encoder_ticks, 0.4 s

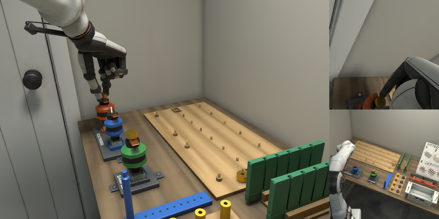R joints 4 -6 124 28 37 -66, 564 58 985, 4 3 -100, 90 43 4, 8, tips 20 46 177, 23 87 178, 9 63 103, -14 59 92, -30 57 83. Torso joints 453. Camera 155 -610 1228, 65 66 -38, 69 -72 -5
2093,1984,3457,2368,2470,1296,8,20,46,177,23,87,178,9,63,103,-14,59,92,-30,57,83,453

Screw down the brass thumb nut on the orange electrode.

2093,1983,3457,2367,2470,1297,16,19,41,177,23,93,178,9,63,103,-14,59,91,-30,57,83,453
